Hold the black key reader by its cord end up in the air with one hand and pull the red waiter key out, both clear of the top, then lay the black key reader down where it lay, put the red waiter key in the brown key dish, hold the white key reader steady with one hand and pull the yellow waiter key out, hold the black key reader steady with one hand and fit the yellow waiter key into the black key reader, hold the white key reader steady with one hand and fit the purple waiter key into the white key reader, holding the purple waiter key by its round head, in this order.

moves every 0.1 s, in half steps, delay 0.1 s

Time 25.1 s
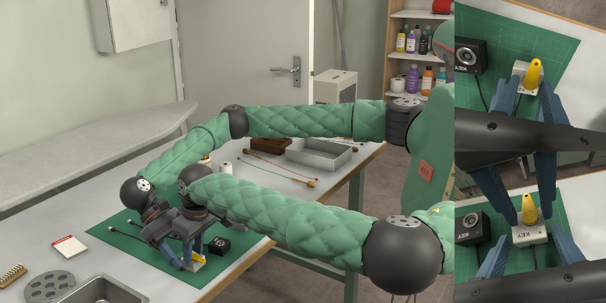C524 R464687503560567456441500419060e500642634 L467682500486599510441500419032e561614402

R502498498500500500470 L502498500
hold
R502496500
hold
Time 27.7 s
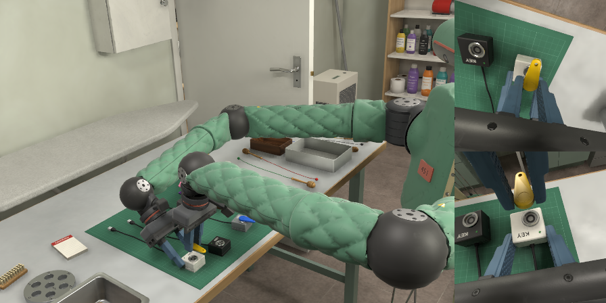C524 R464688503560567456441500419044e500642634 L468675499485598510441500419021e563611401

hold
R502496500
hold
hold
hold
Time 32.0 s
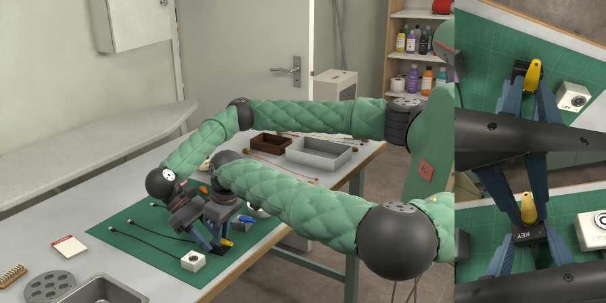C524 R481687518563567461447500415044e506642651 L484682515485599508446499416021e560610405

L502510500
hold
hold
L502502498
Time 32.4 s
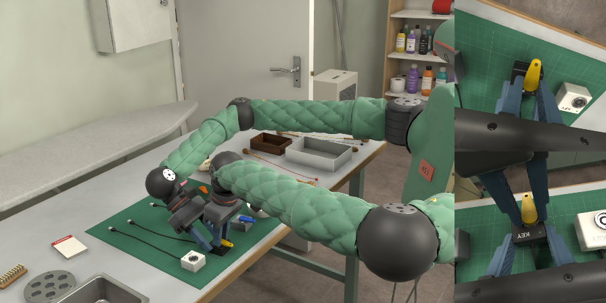C524 R481687518563567461447500415044e506642651 L484683515485598509446499416021e560611405

L502494498
hold
hold
L504496500
R502498500500500502516 L504496500500500502511
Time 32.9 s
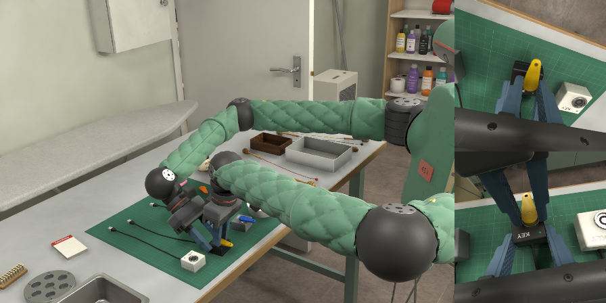C524 R481687518563567461447500415044e506642651 L483682515485599508446499416021e560611405

hold
R502498500500500500500
L502498498
hold
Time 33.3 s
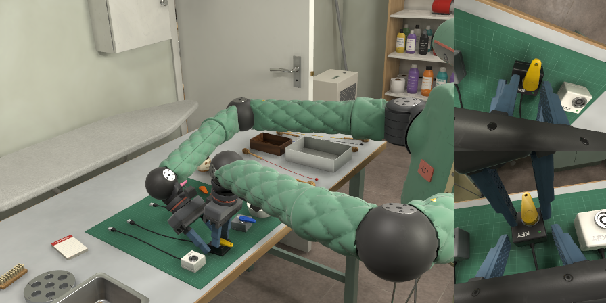C524 R481688518563567461447500415060e506642652 L484682515485598508446499416032e560611405

hold
R504496498
hold
hold
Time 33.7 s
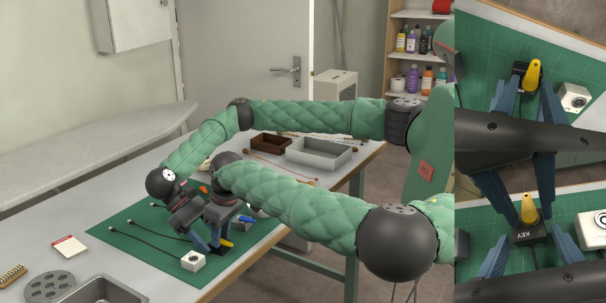C524 R481687518563567461447500415060e506642652 L484683515485598508446499416032e560611405

R496488502 L504486498
R490478506 L506474502
R478466518e496488494 L500462522e488488520
R467460531e498484498 L491462546e473486544
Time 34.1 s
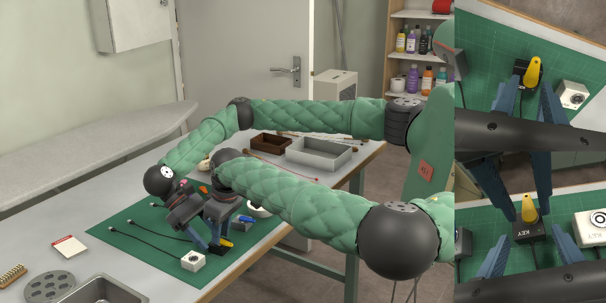C524 R478684520563567461447500415060e506640652 L484678516485598509446499416032e560608406

R453464549e502490504 L479472572e457494567
R445472563500502500500e504498508 L474484592e446504587
R439484573e506502512 L468494603500498500500e444512595
R439490575e504504508 L468496601e448516595
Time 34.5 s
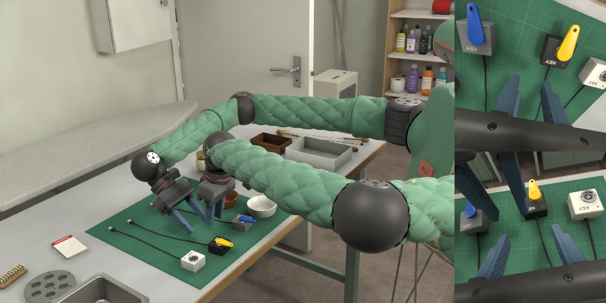C524 R467679533563567460446500416060e508638656 L478675534485599508446499416032e551606422

R437492579e504504508 L468496601e450518599
R439492579502502500500e502506504 L470496601502500500500e454516603
R439494577e500506500 L470496601e458516607
R437494579e498506496 L468496601502498502500
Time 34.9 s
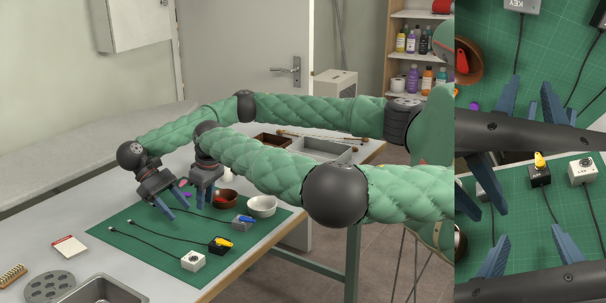C524 R455678547563567460445500416060e510637660 L472675553486599509447500415032e544607437

R437494579500502502500e496504492 L468496601
R437492579e494506488 L468496603
R445492571e492508482 L468498601
R455494557e488508478 L470502597
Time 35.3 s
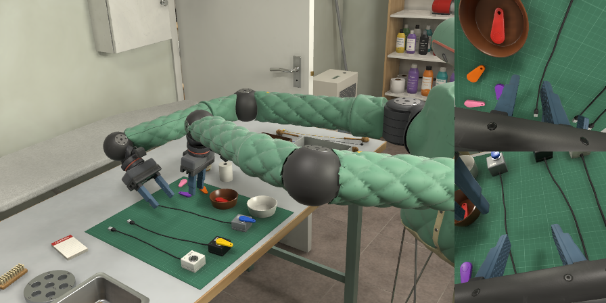C524 R441677565562567458444500417060e511637662 L464675575485599509447500415032e538608458

R471494539e488504474 L473512582
R484494522 L477520566
R494496508 L487524536
L494522514
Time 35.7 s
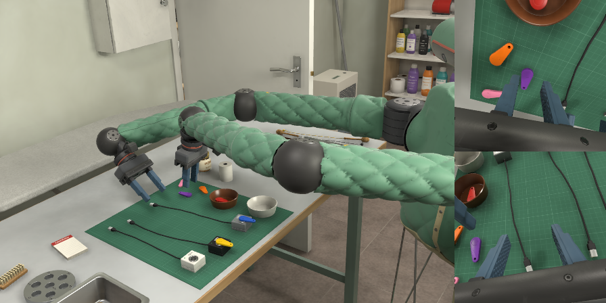C524 R435677572562567459445500417060e511636661 L459679592485599509447500415032e535612478

R502496498500502500500 L498512498500498500500
hold
hold
R504496500 L504496500
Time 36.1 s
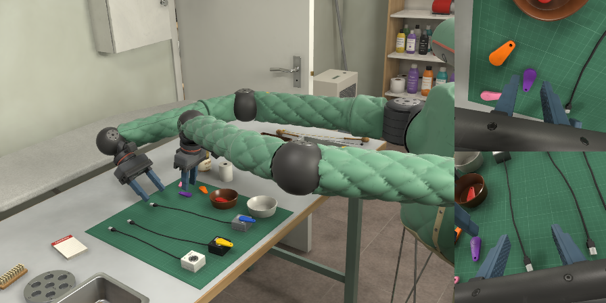C524 R435677573561567458444500417060e511636661 L458681592485599509448500415032e534614481

hold
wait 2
R502496496 L504496496
hold
hold
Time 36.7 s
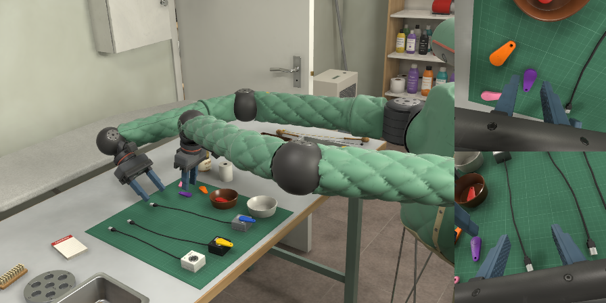C524 R435677572561567458444500417060e511636661 L458681592485599509448500414032e534614481

hold
L502504500
L500514502
L498524502
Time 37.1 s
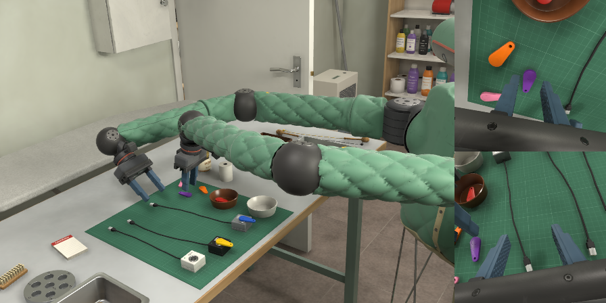C524 R435677572561567458444500417060e511636661 L458683592485599509448500415032e534615481

L496528502
L498524500
L500516500
L502508498
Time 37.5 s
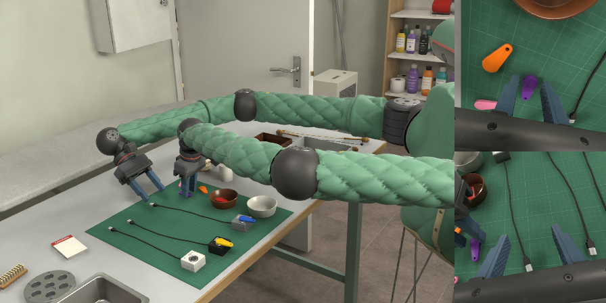C524 R435677572561567458444500417060e511636661 L457688593486599509448500415032e534618482

L502502498
hold
L502496500500500502468
hold
hold
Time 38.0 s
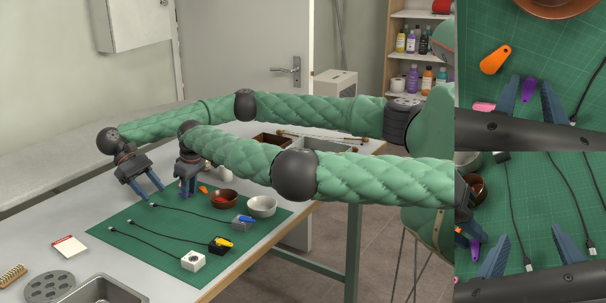C524 R435677572561567458444500417060e511636661 L457689593485598509448500415032e534619482

hold
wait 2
L504486498
R504496498 L506472496
R506496492 L510450488
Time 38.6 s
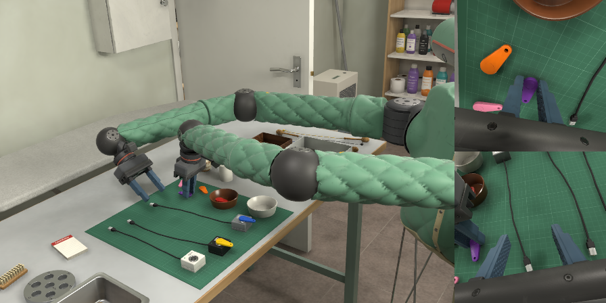C524 R435677572561567458444500417060e511636661 L457688593485598509448499415021e534618482

R510496484 L516436476502502500500
R515496468 L517438448
R521498452 L517454422500502498500
R527500436 L514476402500502498500
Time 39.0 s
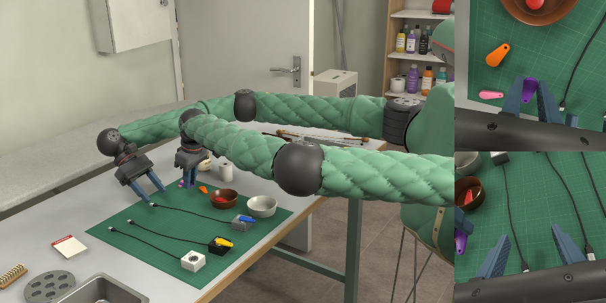C524 R437677568561567458444500417060e510637659 L459677585484598510447500415021e536611470

R531502425e481506464 L514488392
R533500419500502500500 L514496390500502500500
R535498417 L514496390
R537500417500502500500 L514496388498504500500e521506418
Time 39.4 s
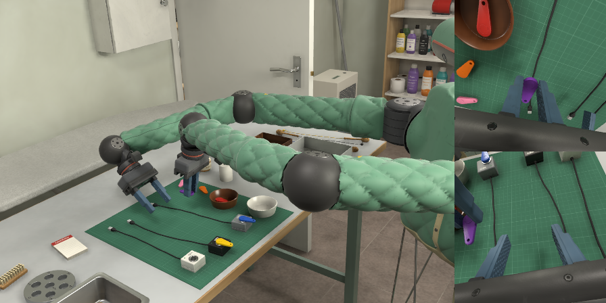C524 R442678552561567458443500418060e508637655 L462675563485598510446500416021e540610448

R535500417 L514496388e525506418
R535500417500502500500 L514496388500502498500e527508420
R535500417 L514498388500502498500
R534502415e481508448 L514498386500504500500
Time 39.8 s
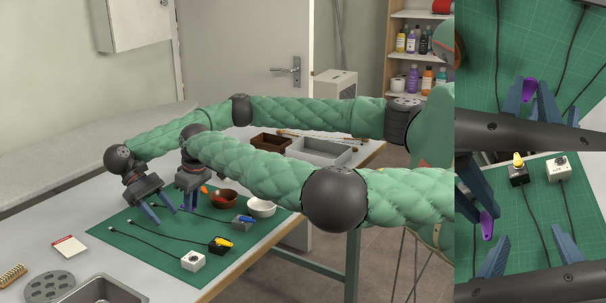C524 R449678535561567457442500418060e505638648 L464675540485598510444500417021e547609429

R533500417500502500500e481506446 L514496388
R536498415e481506444 L514496388500502500500
R533500423 L514496392
R527500434 L512496400500502500500
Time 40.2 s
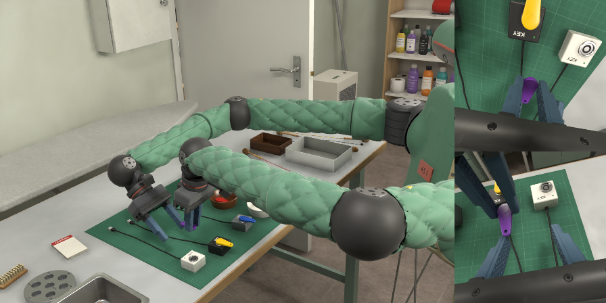C524 R456679517561567457442501419060e502638639 L466675516485598510443500418021e556610411

R523498448500502500500 L510496414
R517498464 L509498440498502498500
R512498478 L507496462e508506486
L504496482
